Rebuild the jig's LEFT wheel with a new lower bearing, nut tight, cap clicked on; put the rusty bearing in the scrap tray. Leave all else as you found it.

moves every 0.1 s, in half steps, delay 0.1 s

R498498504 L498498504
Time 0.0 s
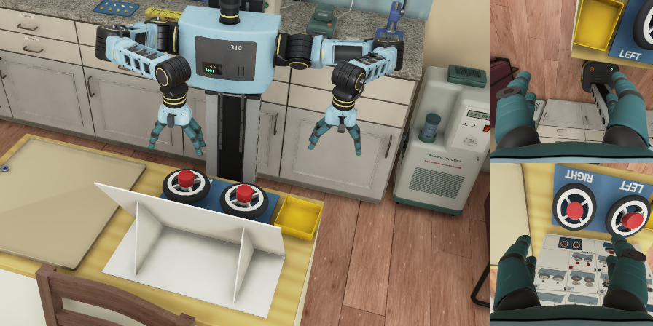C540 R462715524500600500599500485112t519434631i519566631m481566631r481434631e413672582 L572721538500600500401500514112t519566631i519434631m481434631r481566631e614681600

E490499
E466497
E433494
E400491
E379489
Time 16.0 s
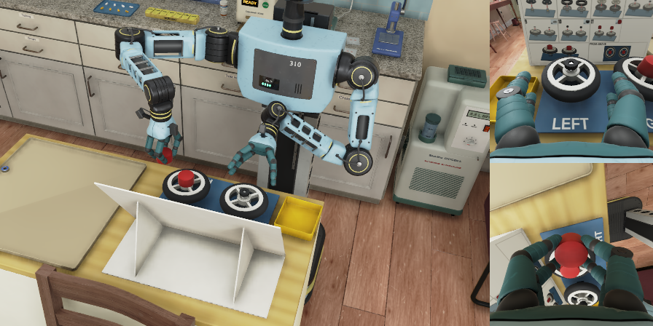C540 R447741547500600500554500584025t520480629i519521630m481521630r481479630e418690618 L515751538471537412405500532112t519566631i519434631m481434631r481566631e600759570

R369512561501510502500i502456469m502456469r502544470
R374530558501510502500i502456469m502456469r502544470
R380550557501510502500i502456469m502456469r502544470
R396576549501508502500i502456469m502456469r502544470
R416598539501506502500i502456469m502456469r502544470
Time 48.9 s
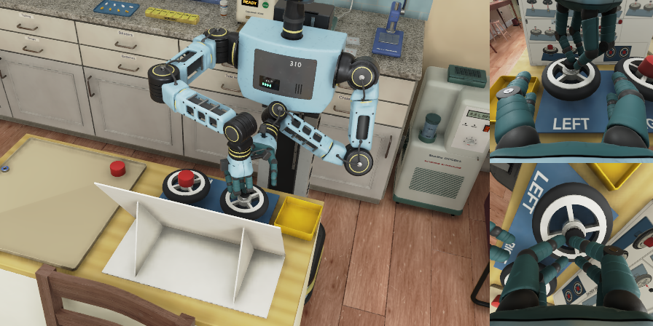C540 R505751518501600500534500406004t519485631i519505626m481512630r481488630e450696572 L516751537471537412405500532112t519566631i519434631m481434631r481566631e600760570

R501500502500500500500t500503499m500501500r500499500
Rm500501501r500499501
Ri500507504
hold
R501500502500500500500
hold
Rm500499500r500501500
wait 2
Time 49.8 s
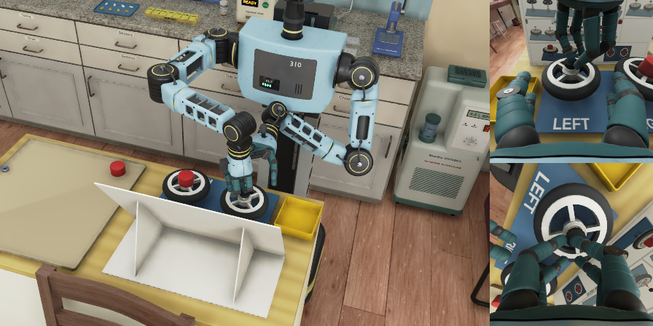C540 R505750519501600500535500406004t519486630i519506627m481512630r481488630e449696572 L516751537471537412405500532112t519566631i519434631m481434631r481566631e600760570

R502506499499500503500t500501500i500507503m500501500r500499500
R503510498499504503500t500496501i500512504m500506501r500494501
R501510502499526503500t500490501i500517504m500511501r500488501
R500510507499554503500t500489501i500520505m500512501r500488501
R500508512499590503500t500492500i500523506
R501508516501620502500i500526506r500495500
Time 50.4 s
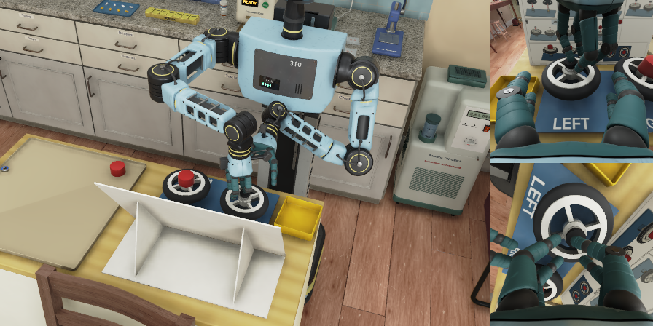C540 R505751520501600500519500402014t519477632i519507626m481522631r481478631e449696572 L516751538471537412405500532112t519566631i519434631m481434631r481566631e600760570

R503508517500640500500i500530507
R506508517500650500500i500534507
R510508515500654500500i500536506
R512508511501656502500i500539506
R514508508503656501500i500541505
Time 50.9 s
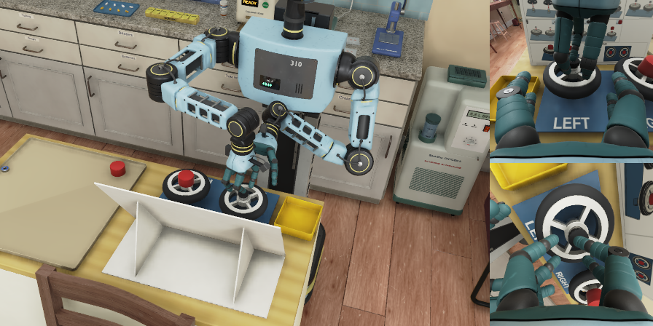C540 R507750524501600499432500426021t519475631i519511626m481525631r481475631e448697573 L516751538471537412405500532112t519566631i519434631m481434631r481566631e600760570

R515510502503656501500i500543504
R513510499502656499500i500545504
R511510498502656499500i500546503
R508512497502656499500i500547502
R504512495502656499500i500547501
